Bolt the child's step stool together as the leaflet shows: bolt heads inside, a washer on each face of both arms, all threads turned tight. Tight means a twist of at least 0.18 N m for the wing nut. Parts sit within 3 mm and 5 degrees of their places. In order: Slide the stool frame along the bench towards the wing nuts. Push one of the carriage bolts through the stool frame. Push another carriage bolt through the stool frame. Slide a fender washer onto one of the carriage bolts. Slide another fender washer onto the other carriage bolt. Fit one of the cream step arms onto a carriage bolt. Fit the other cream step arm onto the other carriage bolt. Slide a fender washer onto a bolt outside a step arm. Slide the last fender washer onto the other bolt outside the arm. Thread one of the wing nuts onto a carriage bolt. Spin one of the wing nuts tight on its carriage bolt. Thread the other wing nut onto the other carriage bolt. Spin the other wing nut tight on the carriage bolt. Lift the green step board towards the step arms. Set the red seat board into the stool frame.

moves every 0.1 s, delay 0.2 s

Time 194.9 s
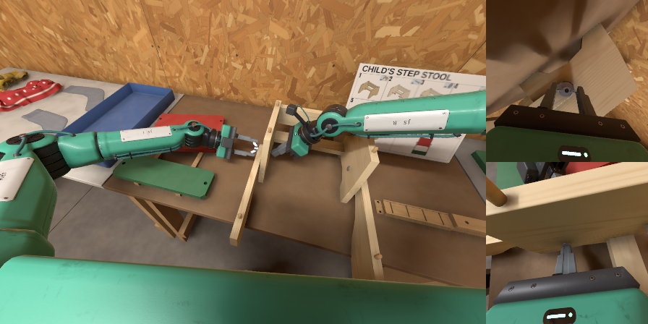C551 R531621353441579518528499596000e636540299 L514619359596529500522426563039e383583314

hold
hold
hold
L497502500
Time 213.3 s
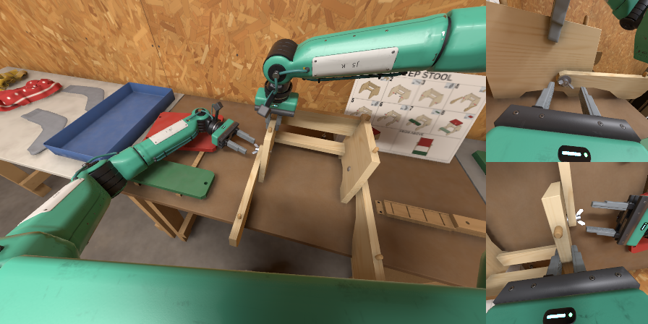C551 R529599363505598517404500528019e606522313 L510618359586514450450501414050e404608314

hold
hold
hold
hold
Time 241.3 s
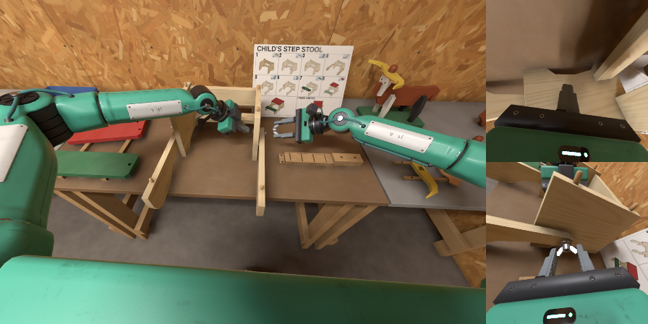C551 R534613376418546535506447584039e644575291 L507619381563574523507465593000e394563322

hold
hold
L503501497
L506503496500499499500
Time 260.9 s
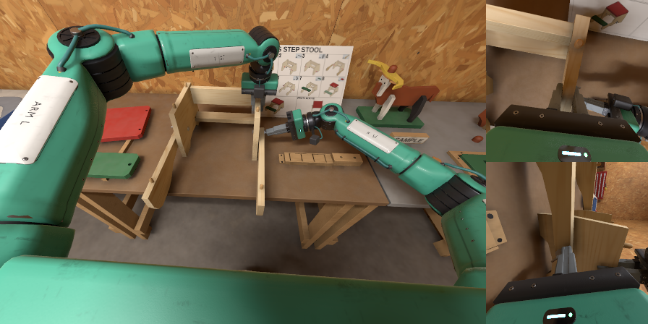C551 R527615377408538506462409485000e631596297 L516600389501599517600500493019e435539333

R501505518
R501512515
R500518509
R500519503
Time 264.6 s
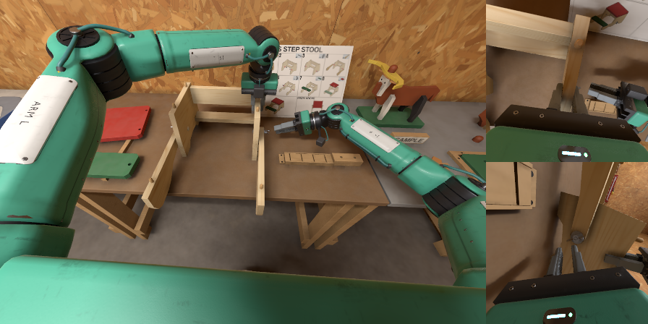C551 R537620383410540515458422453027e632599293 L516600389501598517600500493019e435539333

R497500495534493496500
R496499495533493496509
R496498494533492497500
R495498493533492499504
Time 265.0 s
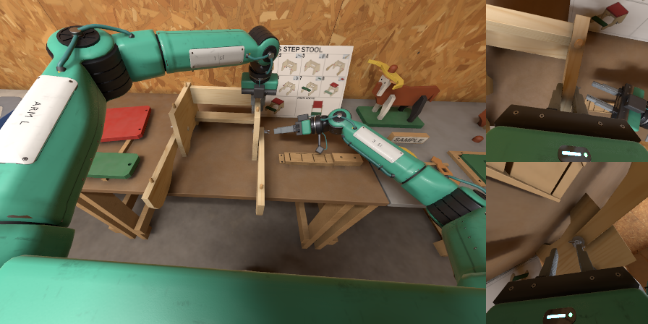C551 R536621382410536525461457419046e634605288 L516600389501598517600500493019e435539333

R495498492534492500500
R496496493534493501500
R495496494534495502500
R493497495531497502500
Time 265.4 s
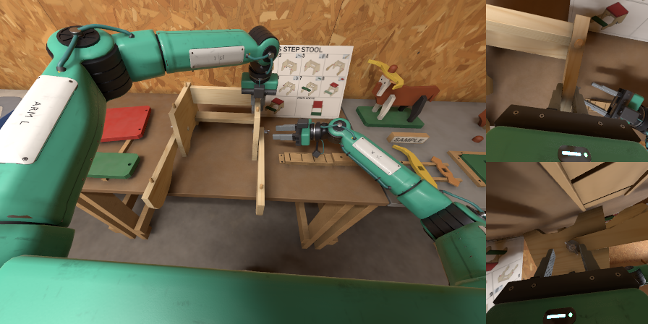C551 R534620379407523529472508404051e631615282 L516600389501598517600500493019e435539333

R495498497520498501500
hold
R499499500502500500500
hold
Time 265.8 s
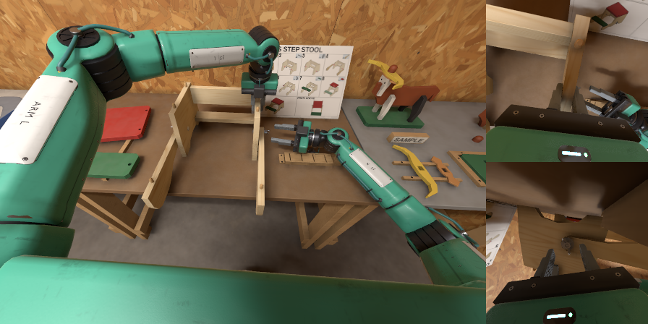C551 R533619378406512531475535410051e627623278 L516600389501598517600500493019e435539333

R499499499
hold
hold
R493500502
R487501504
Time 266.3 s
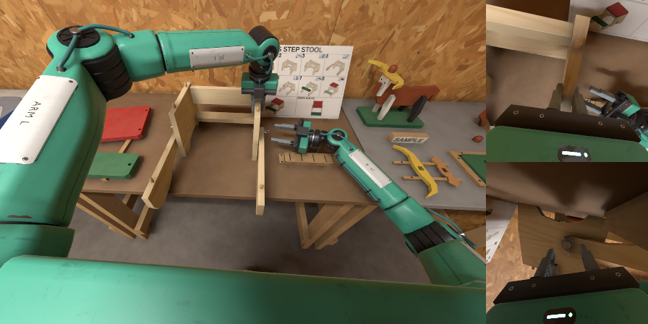C551 R533619378406511531474535410051e626624278 L516600389501598517600500493019e435539333

R484501505499500500500
R485501505499500499500
hold
R496500500
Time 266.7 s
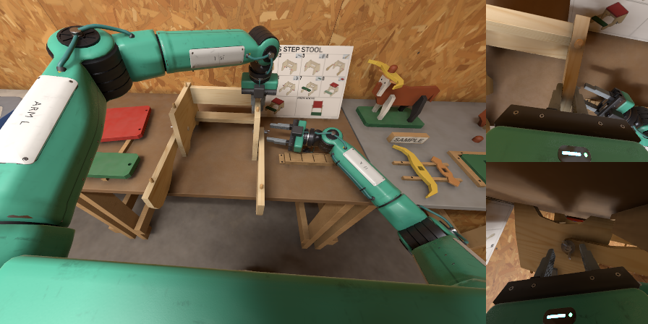C551 R527620380406512531475535410051e623624281 L516600389501598517600500493019e435539333

hold
R499499499500500500460
R500499500500500500460
R500499500500500500460
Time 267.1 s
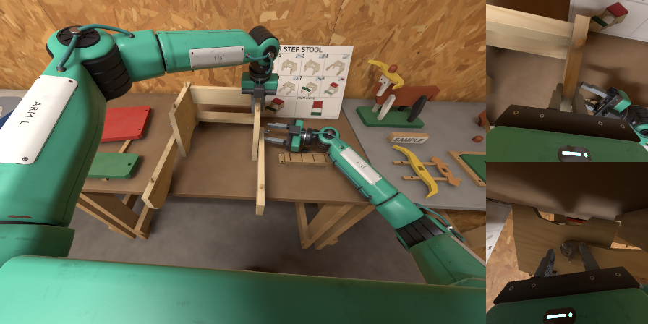C551 R526620380406512531475535410041e623624282 L516600389501598517600500493019e435539333

hold
hold
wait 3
R500499500484500501500
R499499500467500502500
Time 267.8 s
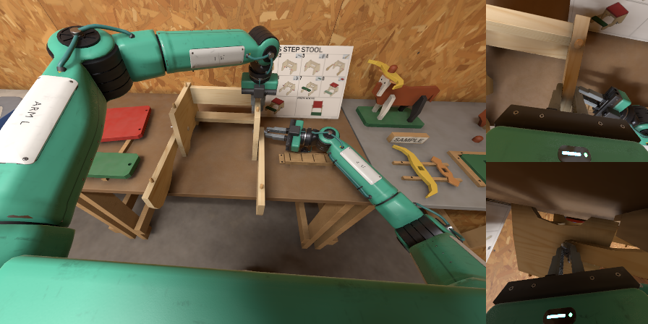C551 R526620380406512531475535410015e623624282 L516600389501598517600500493019e435539333

R499499500459500503500e510471520
R499499499458501503500
R499500499457501502500
R499500499457501502500
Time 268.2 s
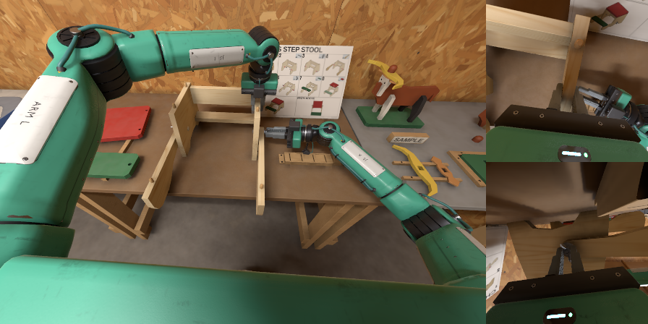C551 R527620380405522522476492403015e626613289 L516599389501598517600500493019e435539333

R499500499458501503500
R498500499458501503500
R498500499458501502500
R498500498458501502500
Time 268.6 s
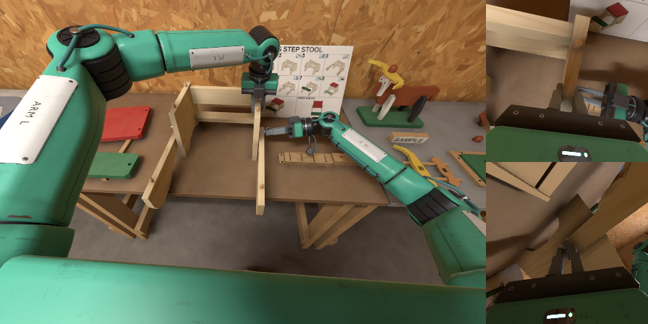C551 R527620380404527507476437426015e625606296 L516599389501598517600500493019e435539333

R498500498458500502500
R498500498459500502500
R498500498464500501500
R498500498470500501500
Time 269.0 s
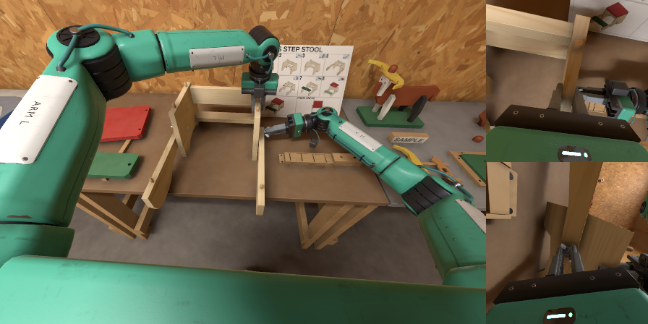C551 R527620379403523492479405475015e621603301 L516599389501598517600500493019e435539333

R498500498475500501500
R498500498479500500500
R498500497482500500500
R498500497486500500500
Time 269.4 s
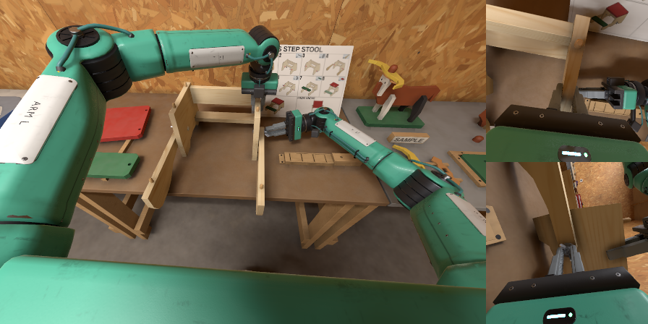C551 R527620379403516484482403514016e618602303 L516599389501598517600500493019e435538333

R498500497491499499500
hold
R498500497497500499500
hold
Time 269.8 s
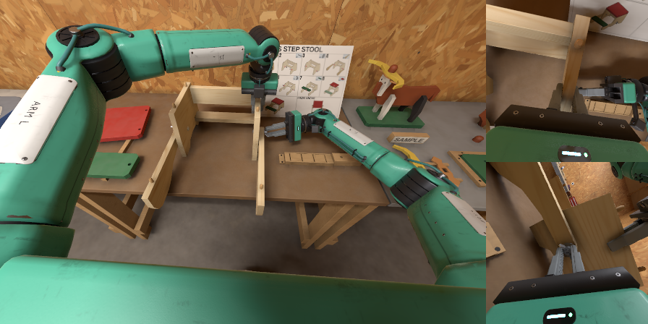C551 R527620379402513482482406528016e617602304 L516599389501598517600500493019e435538333

hold
R498500497498499499539 L499501498
L499499498500500500525
hold
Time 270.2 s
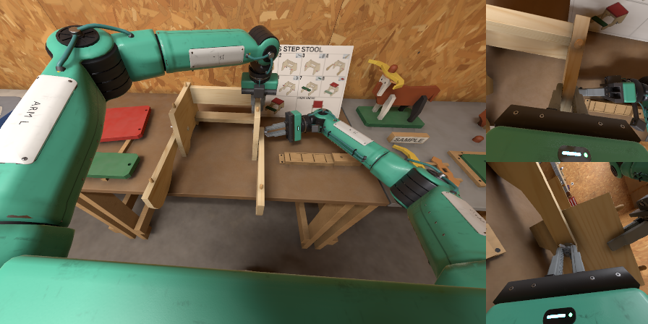C551 R527620379402513482483406529016e617602304 L516599389501598517600500493019e435538333

R500499499
hold
hold
hold
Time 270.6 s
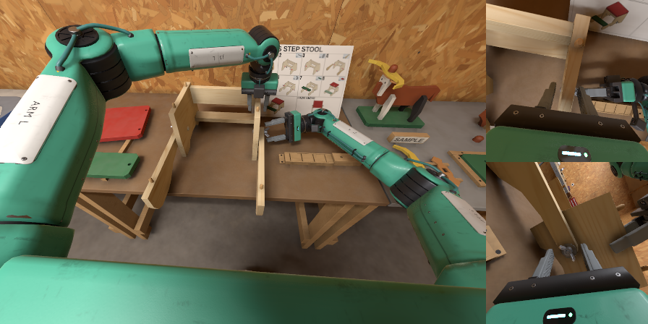C551 R527620379403513481482407530055e617602304 L516599388501598517600500493044e435538333

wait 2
R513495501 L499479495e503488498
R526489504 L499459493
R533478504 L499446493
R530469500 L499449495
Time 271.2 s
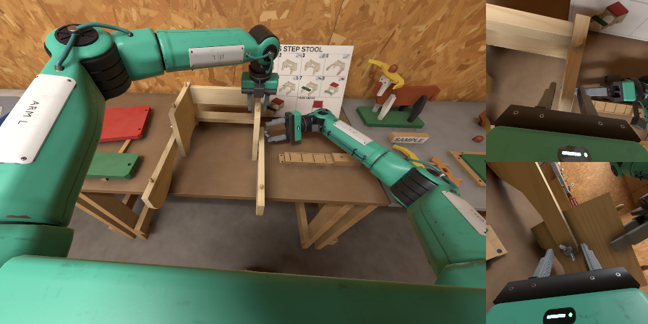C551 R530619379403513481482407531055e619600303 L516594387501599517600500493044e435533331

R524462489 L499466497
R515461475
R506465462
R500470457
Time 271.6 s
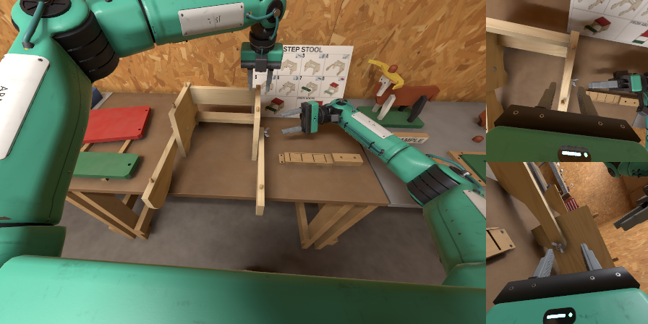C551 R542606378403513481482407531055e629595299 L516578386501598517600500493044e435527329

R498482470e518493485 L498499499
R498493488
hold
hold
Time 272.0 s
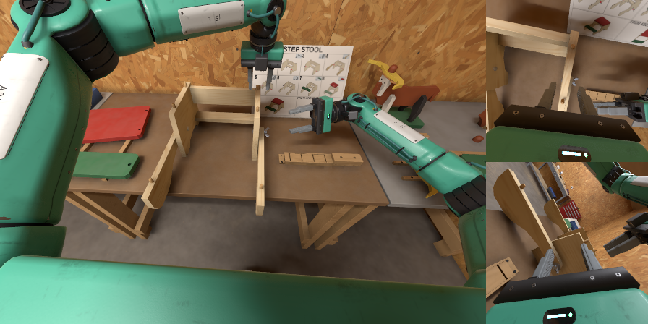C551 R543596365403513482482407531055e638592292 L516577386501598517600500493044e435527330

hold
hold
hold
hold
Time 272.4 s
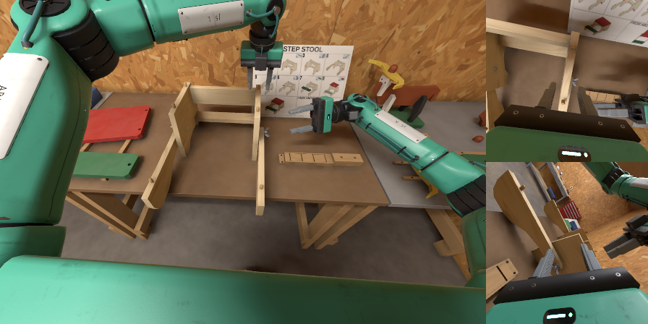C551 R542596365403513481482407531055e638592292 L516578386501599517600500493044e435527329

hold
L498499499
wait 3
B498502500
B491509500
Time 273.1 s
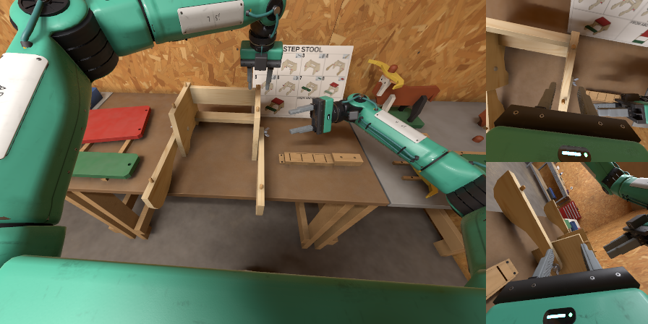C551 R542597365403513481482407531055e638592292 L515577386501598517600500493044e435527329

B480520500
R496497496 B470530501
R495496495501500499500 B462537502
B458542502
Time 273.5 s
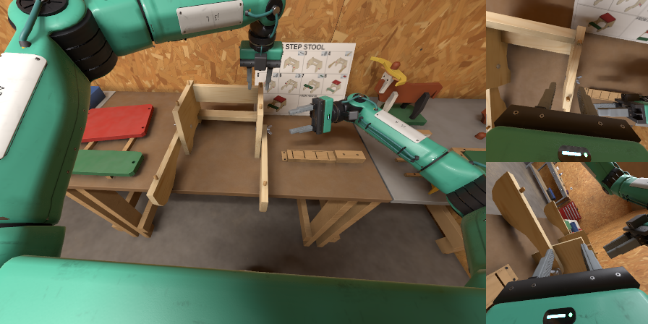C551 R542597364403513481482407531055e636591290 L514578385501599517600500493044e433527328

B456544501
B457543501
B460539501
L500500500 B465534501
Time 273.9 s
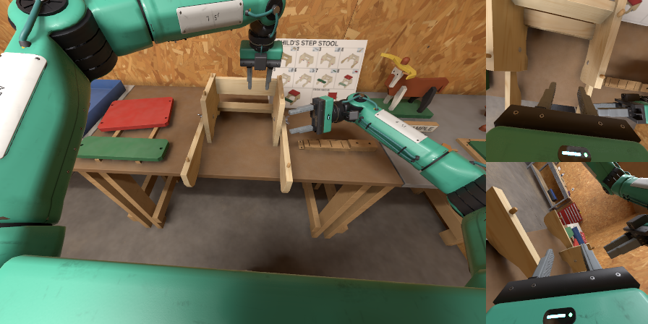C551 R543596365403513481481407530055e638592292 L515577386501598517600500493044e435527330

B473526501
B484516501
hold
L503501501500500501500
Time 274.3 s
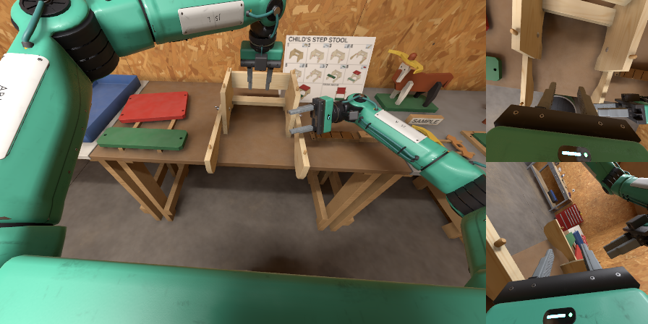C550 R543596365403514481481406530055e639592293 L516577387502598518600500493044e436528331

hold
hold
hold
hold
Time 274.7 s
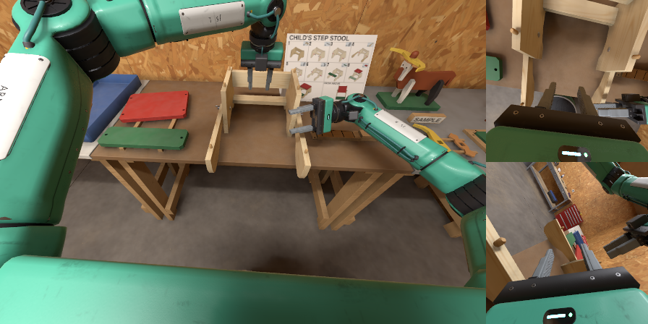C551 R542597365403513481482407530055e637592291 L515578386500598517600501493044e435527329

hold
hold
hold
hold
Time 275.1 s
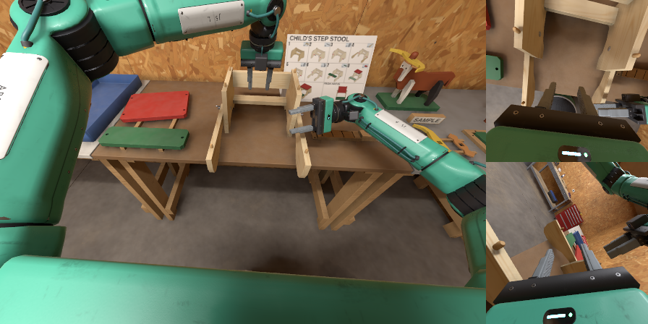C551 R543597365403513481481407530055e638592292 L515578386501598517600501493044e435527329

L474503500504507505509
L449508502507515510517
L436512502507519512500
L436513501505520513509
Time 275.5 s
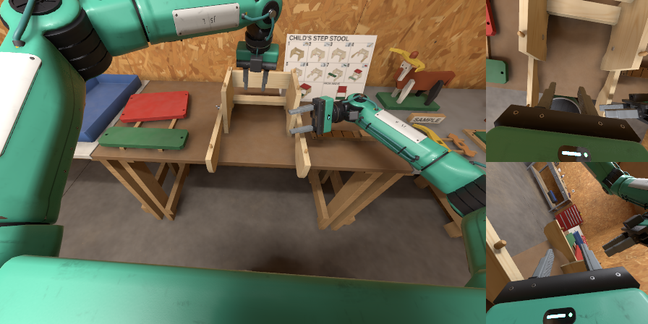C551 R542597365403513481482407530055e637592292 L506579387496597522598508483061e427526328

L440514501503521513500
L441515501501521513508
L442516500499521512500e462505487
L440517499498521512509
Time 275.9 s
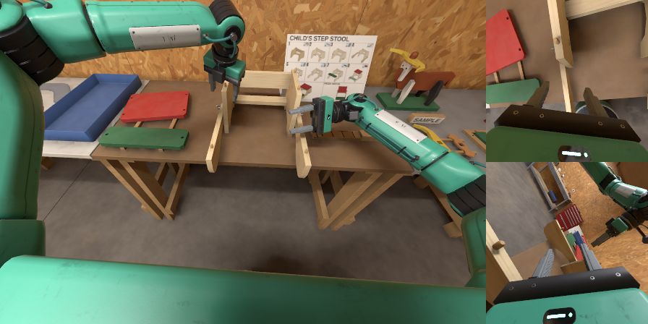C551 R543597365403513481481407530055e638592292 L478587387485594530583528453078e408528324

L441516499496522511500
L441517499494522511508
L441517499493521510500
L441516499492521510509e470509483
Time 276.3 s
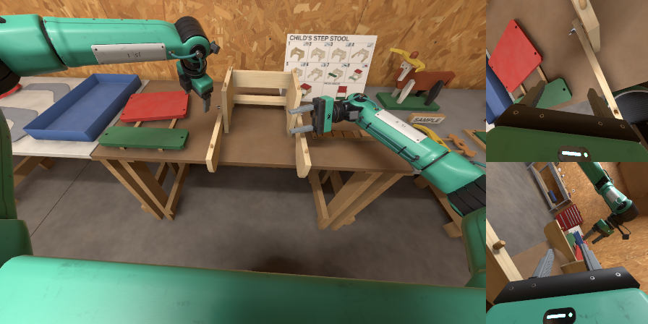C551 R543596365403513481481407530055e638591292 L453594387480593530559536428095e392531317

L440515498490521510500e473508483
L441513498488520509506e476508484
L441512498487519508500
L441511498486518507500
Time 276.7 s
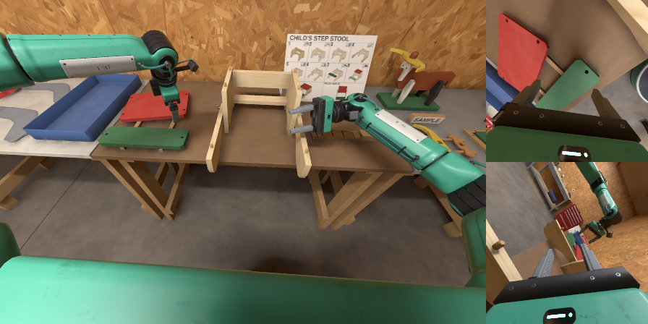C551 R543596365403513481481407530055e638592292 L428601386476594522530529409110e379535309

L441510498486518506500
L441510498485517505500
L443514497485515504500
L450516498486513503500e496506497
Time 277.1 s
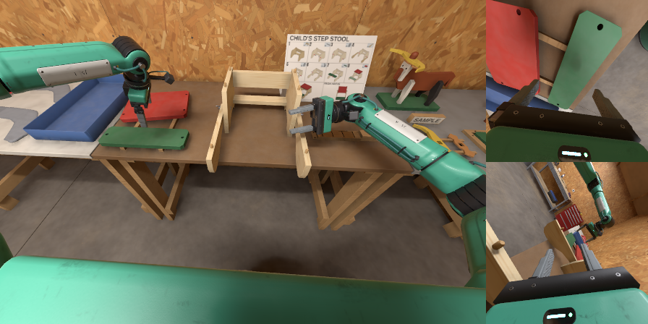C551 R543597365403513481481407530055e638592292 L407605386473596511507513401110e372539303

L469511498491508502500e500504501
L489502499e502501502
hold
hold
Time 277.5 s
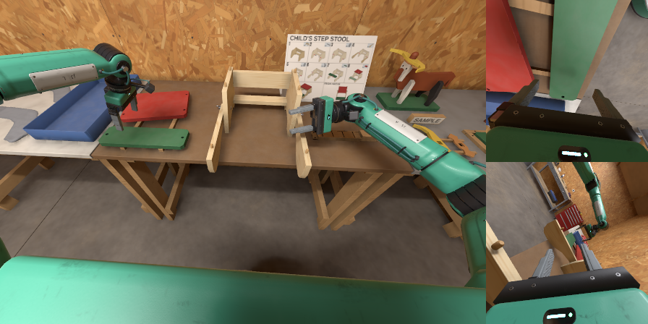C551 R543597365403513481481407530055e638592292 L392610385471596501494499400110e370541301

hold
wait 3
L501499499
L502499499
hold
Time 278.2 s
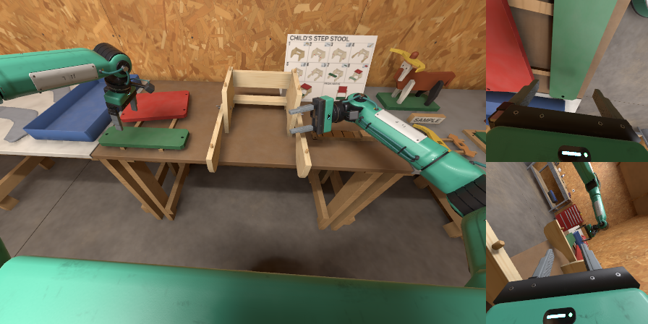C551 R543596365403513481481407530055e638592292 L393610385471596501494500400110e370540301

hold
hold
L506513498500501493500
L513527496500501486500
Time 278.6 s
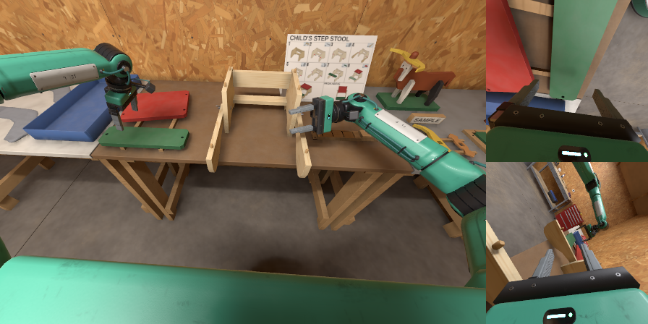C551 R543596365403513481481407530055e638592292 L393610385471596501494500400110e370540302

L514534495499500483500
L514533496499500483500
L512528497500500486500
L508522498500500491500
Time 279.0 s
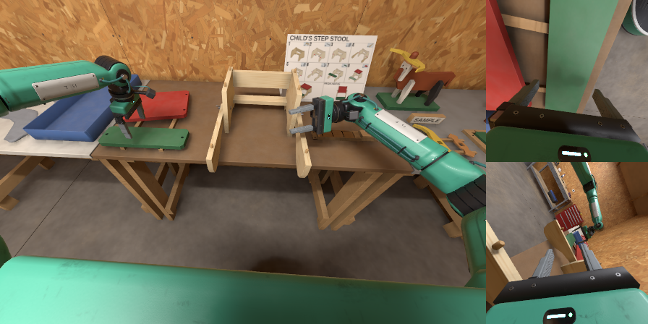C551 R543596365403513481481407530055e638592292 L399622384492600500494500400110e368548300

L504517498
L501515498
L501514499
L500513499
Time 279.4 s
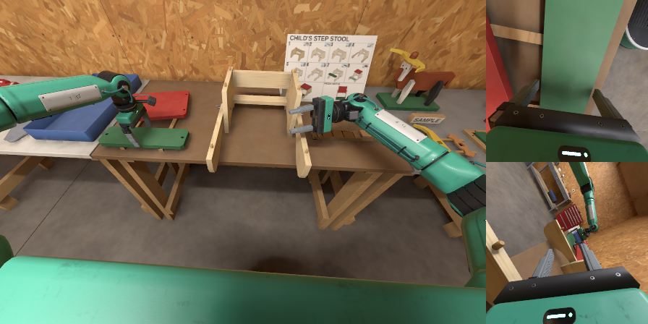C551 R543596365403513481481407530055e638592292 L401631384500600500494500400110e367552300

L501508499
hold
hold
L500498499500500500460
